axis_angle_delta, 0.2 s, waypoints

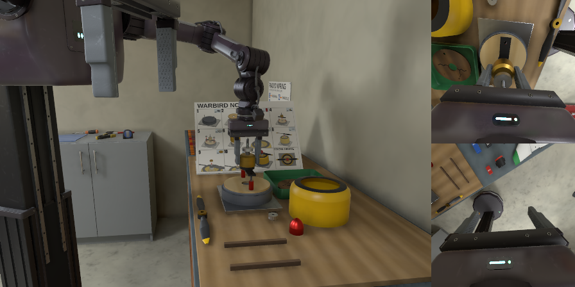R 421 -292 370, 0 0 -100, 0 -100 0, 110. L 423 267 137, 0 0 -100, -91 -40 0, 47. Base. Camera 592 -578 374, -29 93 -21, 95 30 -1

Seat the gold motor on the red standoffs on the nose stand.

right position: 0.0 0.0 0.0
left position: 0.0 0.0 -1.4; gripper: 3.0
base: 0.0 0.0 -0.1
